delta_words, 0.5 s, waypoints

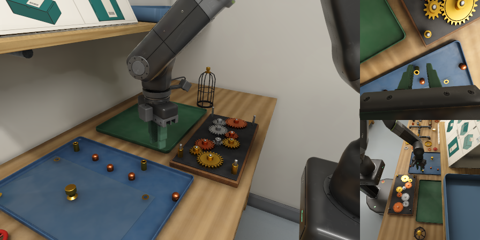R -48 339 537, 0 100 0, 66 0 -75, 27. Camera 428, 2 45 89, 100 -4 0

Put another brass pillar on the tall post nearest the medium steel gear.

R left 38 down 26 near 16 tipaway 0
